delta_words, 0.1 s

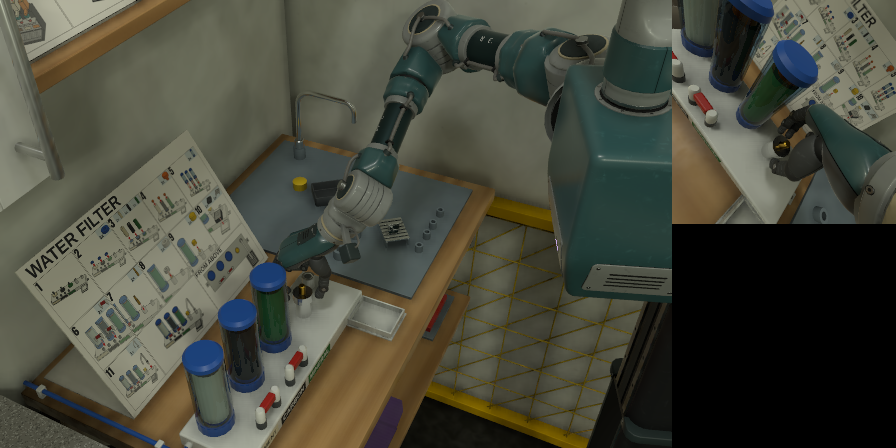R -72 879 878, 0 100 0, -100 0 4, 42, tips 15 19 124, 24 75 126, 6 75 125, -10 40 65, -22 40 59. Base. Camera 962, -1 64 77, 100 2 0

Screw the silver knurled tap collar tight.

R left 1 up 1 tipnear 1 ccw 15 open 1t500500500m500500500r500500500l501499501 B500500500
